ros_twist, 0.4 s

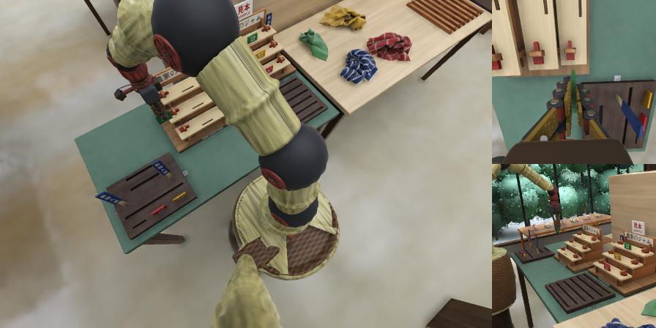R 602 163 221, -1 1 -100, -100 -1 1, 5. Base. Camera 24 162 911, 29 -21 -93, -57 -82 0

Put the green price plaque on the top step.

twist: {linear: {x: 0.172, y: -0.217, z: -0.033}, angular: {x: 0.00, y: 0.00, z: 0.00}}
gripper: {position: 0.000}
cmd_vel: {linear: {x: 0.000, y: 0.000}, angular: {z: 0.000}}
